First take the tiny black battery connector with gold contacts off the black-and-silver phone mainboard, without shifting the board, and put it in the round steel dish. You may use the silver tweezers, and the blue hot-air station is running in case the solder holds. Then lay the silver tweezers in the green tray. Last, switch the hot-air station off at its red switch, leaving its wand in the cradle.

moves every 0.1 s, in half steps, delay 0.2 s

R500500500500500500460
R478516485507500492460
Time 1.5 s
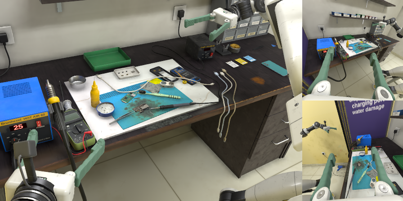C537 R552611512421516440440500580124e674629526 L466612359505521598600505494124e533605251

R446540459518498479460
R425552445525496471500
R422554444525498471460
R435548451523498474460
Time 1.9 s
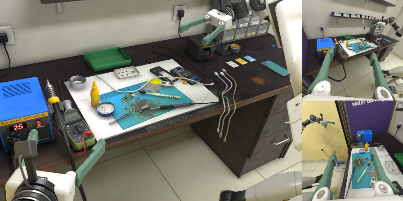C537 R542618504426533441438500578101e666623536 L466612359504521598600505494124e533605251

R453534464517500482460
R466524475513500486460
R472522477511500487460
R470522478509500488461
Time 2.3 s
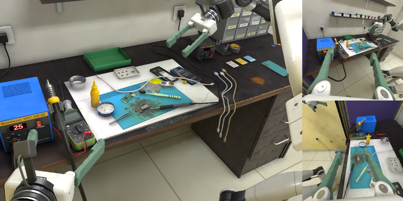C537 R531626496433551446437499577059e653608551 L466612359505521598600505494124e533605251

R471520479509500491500
R480514484508500494500e460434526
R487508489504500495500e467456515
R490506494503500496500e478472510
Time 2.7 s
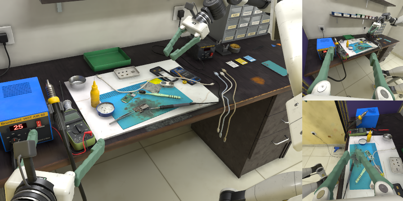C537 R526630491438560450436498577020e643592559 L466612359505521598600505494124e533605251

R491508496503500496500e479486507
R490508494503500496500e472504503
R489508492504500495500e468510504
R489508492504500495500e469520501
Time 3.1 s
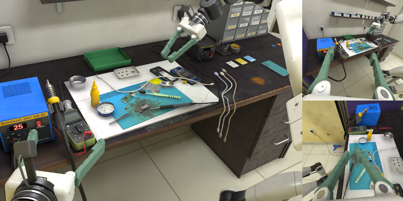C537 R523632490439563451436498577020e637589560 L466612359505521598600505494124e533605251

R490508494503500496500e471532497
R490508494504500495500e467532497
R491508491504498495500
R489506492504498495500
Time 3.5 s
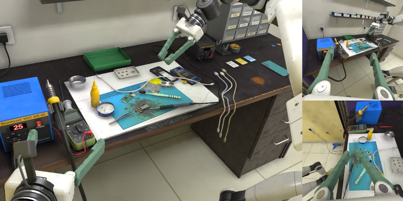C537 R521634489441566453436498577020e631594560 L466612359504521598600505494124e533604251

R489508492504500495500
R489508492504500495500
R491508491503500496500
R489506492504500495500
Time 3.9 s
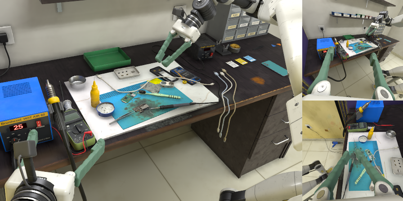C537 R519635487444569454435498576020e623599559 L466612359504521598600505494124e533604251

R479514486507500492500
R466524475511498487500
R459530470514498483500
R459528470516498483500e379506470
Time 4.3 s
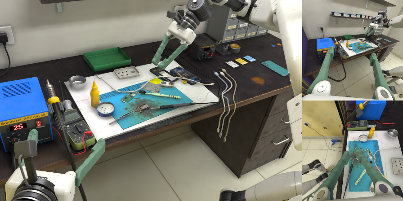C537 R514638483449574457435498576020e609605556 L467612359504521598600505494124e533604251

R461528469516498483500e389476476
R461528469516500483500e398454480
R459528470517500484500e403446475
R458530468516498483500e406446469
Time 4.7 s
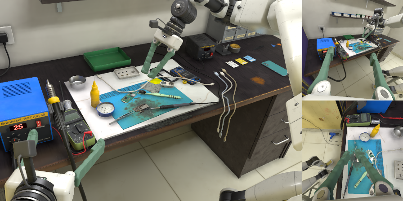C537 R505645476459585465433498575020e585602550 L466612359505521598600505494124e533605251

R451536463516498480500e391438450
R443540458520498478500e382434432
R441540454522498477500e382430416
R441542454522498477500e388428401
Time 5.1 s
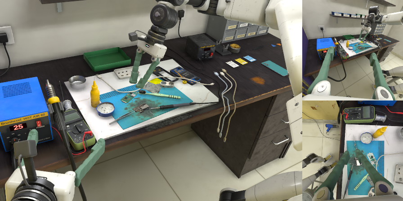C537 R495653468473593476432499573020e561589539 L466612360505521598600505494124e533605251

R442542456522498477500e396430386
R447544460520498478500e410440378
R451544463519498481500e425452372
R458550468515498485500e440470380
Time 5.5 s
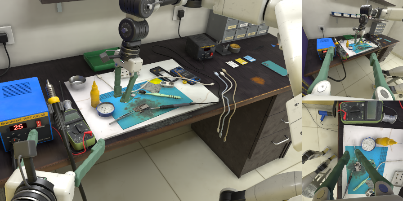C537 R482662459491599491430500572020e539574515 L466612359505521598600505494124e533605251

R469558476510498490500e462488404
R483550489506498494500e479500439
R495526496e492502477
hold
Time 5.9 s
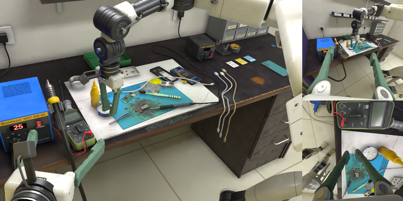C537 R475673454501600500429501571020e530571493 L466612359505521598600505494124e533605251

hold
hold
R500514500500502500490e502500499
R500526504500504500500e497502495
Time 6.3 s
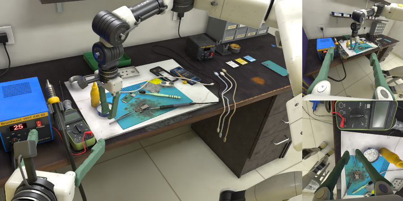C537 R475674454500600500429500571020e530571493 L466612359504521598600505494124e533605251

R501532506500504500500e498508496
R502530504
R501526502
R501522502
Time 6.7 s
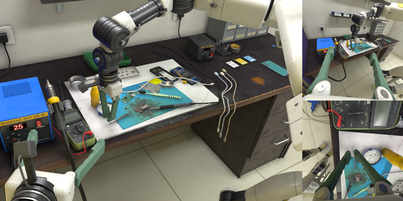C537 R475680455500600500431500572010e530572492 L466612359504521598600505494124e533605251

R500520500
R500520500
R500516500
R500512500
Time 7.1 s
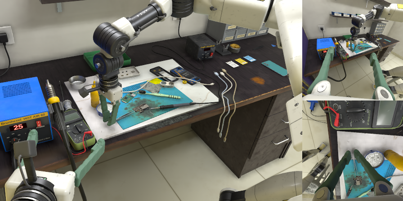C537 R475684455500600500431500572010e529575492 L466612359504521598600505494124e533605251

R500510500
R500510500
R500506500
hold
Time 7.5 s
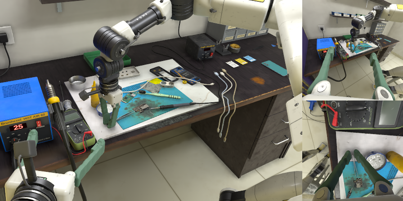C537 R475687455500600500431500572010e529577491 L466612359504521598600505494124e533605251

hold
R500504500500502500500
hold
R500504500
hold
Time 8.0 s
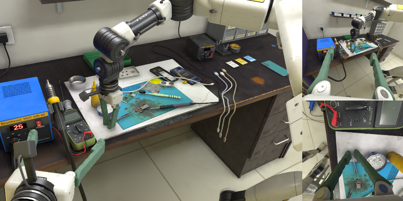C537 R475687455500600500432500573010e529577491 L466612359504521598600505494124e533605251

hold
R500500500
R500496500
R500494500
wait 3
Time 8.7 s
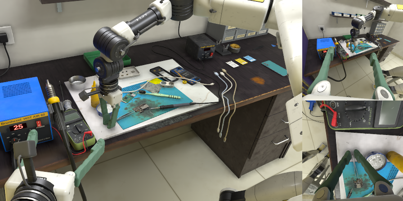C537 R475686455500600500432500573010e529577491 L466612359504521598600505494124e533605251

R500500500500500500490
hold
hold
hold
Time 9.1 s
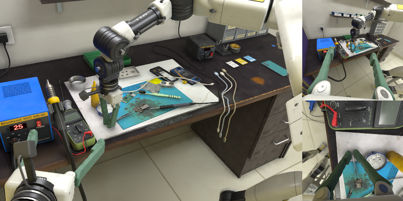C537 R475686455500600500432500573001e529577491 L466612359504521598600505494124e533605251

hold
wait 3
R500484500
R501466502
R507460510
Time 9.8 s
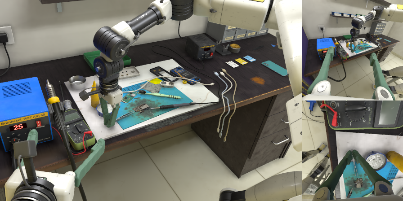C537 R476686455500600500432500573001e529576492 L466612359504521598600505494124e533605251

R521468518500502500500
R534482529500504500500
R539492538501506502500
R535506536504504503500
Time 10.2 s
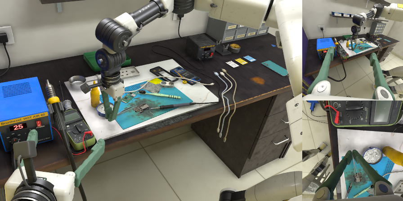C537 R478679457500600500433500574001e532571499 L466612359505521598600505494124e533605251

R527516524505502502500
R515522510505502502500
R505522504505502504500
R499522503504500503500
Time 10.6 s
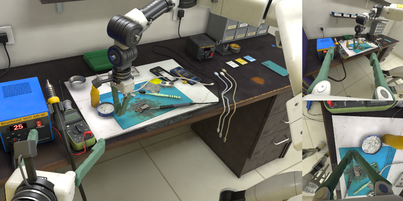C537 R485680464497600503434496575001e535572506 L466612359504521598600505494124e533605251

R498520501503500501500
R499512498
hold
hold
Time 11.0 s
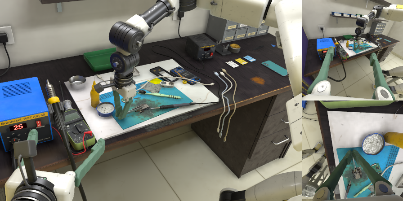C537 R485685464496600505435493576001e534574505 L466612360504521598600505494124e533605251

R500500500
hold
R500500504500502500500
R501502506500504500500
R500502504
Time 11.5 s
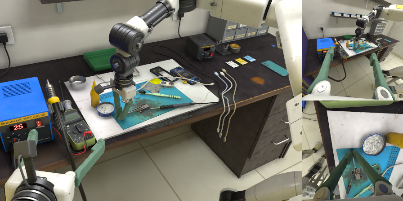C537 R485685465496600505435493576001e534574505 L466612359504521598600505494124e533605251

hold
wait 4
R500502500
R500504500
R500504500
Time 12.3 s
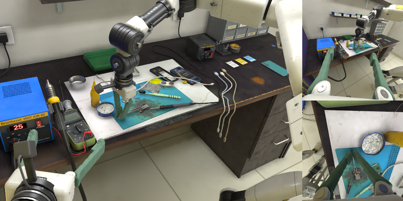C537 R485685465496600505436493577001e534575506 L466612359504521598600505494124e533605251

R500504500
hold
hold
hold
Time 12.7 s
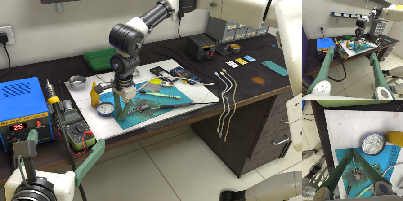C537 R485686465496600505436493577001e534575505 L466612359504521598600505494124e533605251

R500500500500500500510
R500500500500500500508
hold
hold
hold
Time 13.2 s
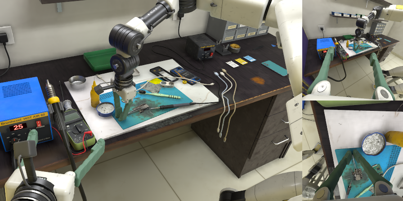C537 R485686465496600505436493577008e534575505 L466612359504521598600505494124e533605251

hold
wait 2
R511500508
R520500516
R526500523
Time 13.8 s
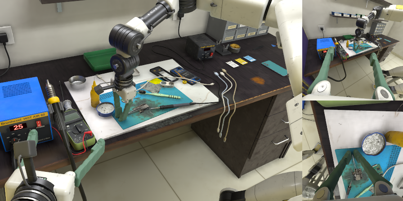C537 R486686466496600505436493577007e535575506 L466612359505521598600505494124e533605251

R525500521
R516500512
hold
hold
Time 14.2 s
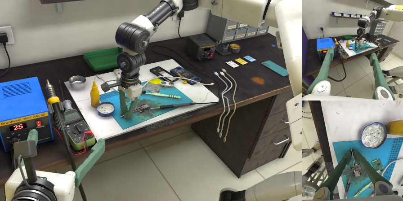C537 R491686470496600505436493577007e538575512 L466612359504521598600505494124e533605251

hold
R500500500500500500493
hold
hold
hold
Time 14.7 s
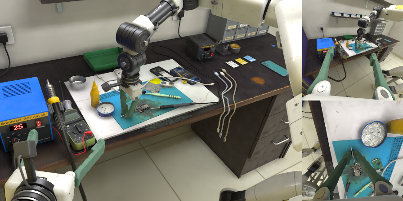C537 R491686470496600505436493577007e538575512 L466612359504521598600505494124e533605251

hold
hold
R500494500
R500490500
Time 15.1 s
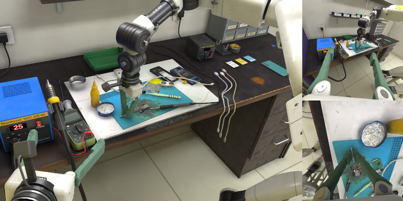C537 R491686470496600505436493577002e538575512 L466612359504521598600505494124e533605251

R499484498494500501500
R499480498488500502500
R500478500486500503500
R500480500486500503500
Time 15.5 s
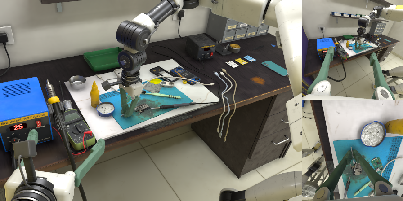C537 R490684469495600503436495577002e539573515 L466612359505521598600505494124e533605251

R499486498
hold
hold
hold
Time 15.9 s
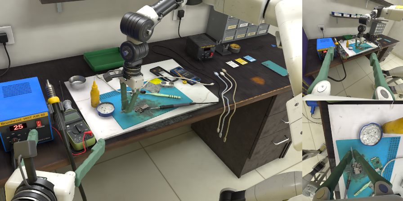C537 R490680469493600495436500577002e542573520 L466612359504521598600505494124e533605251

hold
L500504500
R500498500e499496503 L500512500e502502495
Re500500504 L500520500e501506493
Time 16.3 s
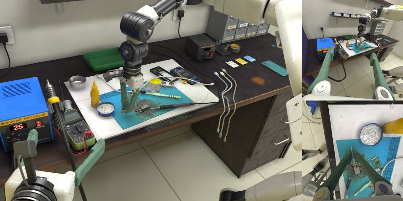C537 R490680469493600495436500577002e542573520 L466613359504521598600505494124e533605251

Re501506506 L500524500e502514495
Re499508507 L500526500e502518495
Re499512507 L502534499e502526495
Re500516509 L500538500e500530496
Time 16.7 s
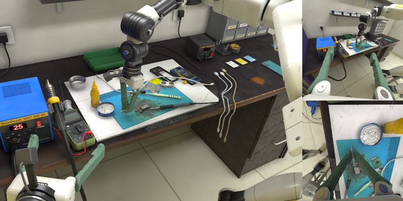C537 R490680469493600495436500577002e542574521 L466618360505521598600505494124e533607250

Re500516509 L500540500e500530496
Re499514507 L500540500e500530496
Re499514507 L500538500e500530496
Re499516507 L500538500e500530496
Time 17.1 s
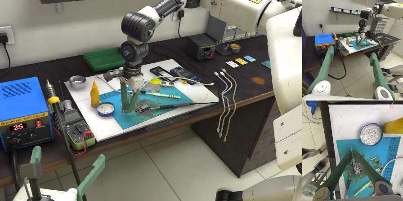C537 R490680469493600495437500577002e542577522 L466627359505521598600505494124e533614249

Re499516507 L500536500e500530496
R500500500e499514507 L500532500e500528496
Re500512504 L500526500e500522496
Re499510503 L500518500e499516498
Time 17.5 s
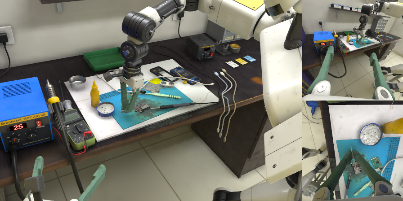C537 R491680469493600495437500577002e542581524 L466635359505521598600505494124e533620248

R500502500e499508503 L500512500e499510498
hold
hold
hold
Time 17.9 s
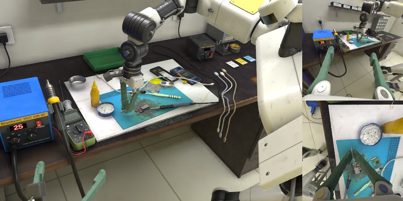C537 R491680469493600495436500577002e542582524 L466637360505521598600505494124e533623247

hold
R479476525499504503500e509466504
R459450551498508505500e519450515
R445444571496516509500e529464528
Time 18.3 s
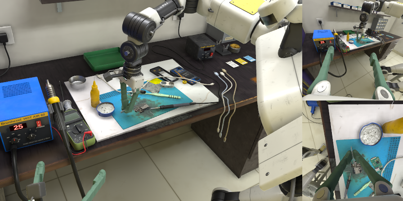C537 R489679471492600495437499578002e543580525 L466637360505521598600505494124e533623247

R439456581495524512500e529486532
R432466589493530517500e532498535
R426466590493534522500e531498529
R423474585495534521500
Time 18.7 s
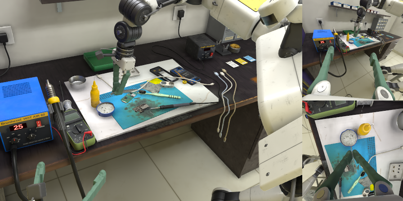C537 R476668488483598493451498587002e549575531 L466637360504521598600505494124e533622247

R421478577494532519500
R411484563495528516500 L499500498
R406492548497524515500
R402500532498520513500
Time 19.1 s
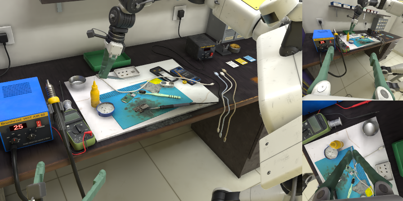C537 R458663504469595493473498596002e550576532 L467637359504521598600505494124e533622247

R398502525498518513500
R396504522499518512500
R399504523499518512500e443514419
R412508518499516510500e446514416
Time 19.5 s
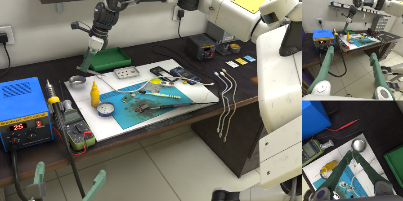C537 R437663511461592495487499599002e539581520 L466637359504521598600505494124e533622247

R424510516499514510500e453524421 L500500500
R442520511500510509500e462536434
R461534507501506506500e472546447
R477530503502504504500
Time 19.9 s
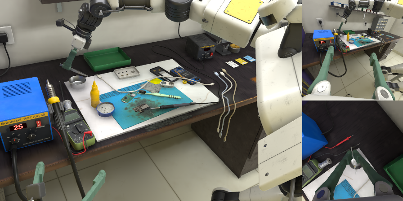C537 R421665515455590498497501600002e529586503 L466637359504521598600505494124e533623247

hold
hold
hold
R503514501
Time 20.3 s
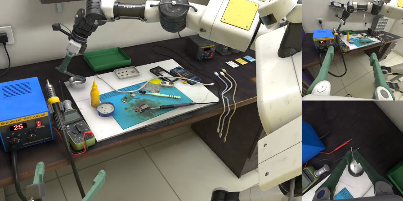C537 R418669515454589500499500600002e527591498 L466637359504521598600505494124e533622247

R505526502
R505530502
R502524504
R500518500
